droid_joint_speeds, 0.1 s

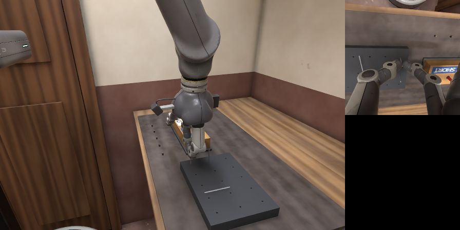R joints 32 55 16 102 -21 31 -107, 567 -139 93, 1 12 -99, 3 99 12, 0, tips 0 -13 176, 30 124 157, 0 10 178, -30 124 158. Torso joints 924. Camera 399 -584 397, 24 89 -40, 96 -27 -3

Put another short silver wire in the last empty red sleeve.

[0.03, -0.32, 0.09, 0.11, 0.00, 0.25, -0.04, 1.00, 0.000, 0.011, -0.002, 0.000, -0.021, 0.021, 0.000, 0.000, 0.000, 0.000, -0.016, 0.010, 0.000]
